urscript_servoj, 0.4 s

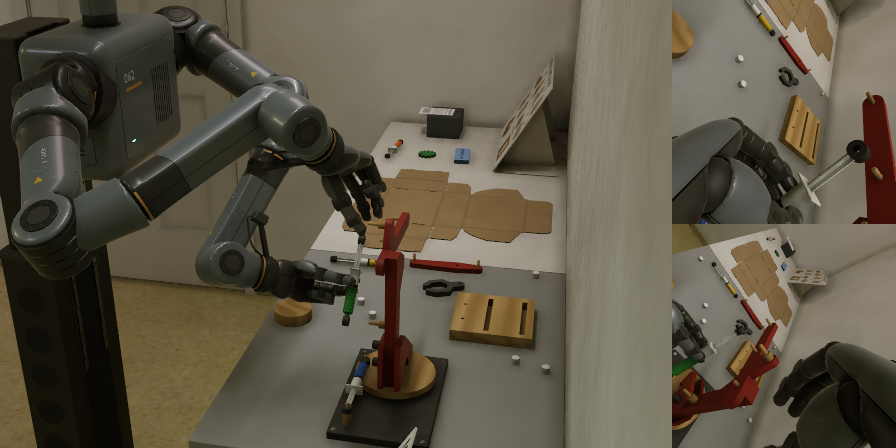R joints 28 60 -14 119 85 -71 -49, 570 -194 383, 42 0 -91, 7 100 4, 38, tips 17 20 124, 26 74 125, 6 74 125, -13 40 66. L joints 78 -2 -116 82 38 -107 -90, 515 -77 204, 100 1 -5, 3 -79 62, 12, tips 17 -33 123, 25 -61 124, 6 -61 124, -13 -42 57. Torso joints 760. Base. Camera 839 -1366 907, -24 88 -41, 97 25 -1
servoj([0.4971, 1.0500, -0.2377, 2.0780, 1.4784, -1.2344, -0.8533]) # right
rq_move(155) # right
set_thumb([0.017, 0.020, 0.124]) # right
set_index([0.026, 0.074, 0.125]) # right
set_middle([0.006, 0.074, 0.125]) # right
set_ring([-0.013, 0.040, 0.066]) # right
servoj([1.3589, -0.0388, -2.0201, 1.4352, 0.6574, -1.8666, -1.5743]) # left
rq_move(224) # left
set_thumb([0.017, -0.033, 0.123]) # left
set_index([0.025, -0.061, 0.124]) # left
set_middle([0.006, -0.061, 0.124]) # left
set_ring([-0.013, -0.042, 0.057]) # left
set_torso([0.760])
set_base([0.000, 0.000, 0.0000])

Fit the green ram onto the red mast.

servoj([0.4952, 1.0505, -0.2352, 2.0788, 1.4801, -1.2339, -0.8545]) # right
rq_move(154) # right
servoj([1.2753, -0.0517, -2.0011, 1.2944, 0.5215, -1.8717, -1.7003]) # left
rq_move(255) # left
set_thumb([0.020, -0.057, 0.114]) # left
set_index([0.024, -0.049, 0.120]) # left
set_middle([0.006, -0.050, 0.119]) # left
set_ring([-0.013, -0.041, 0.057]) # left
set_base([0.000, 0.000, 0.0005])
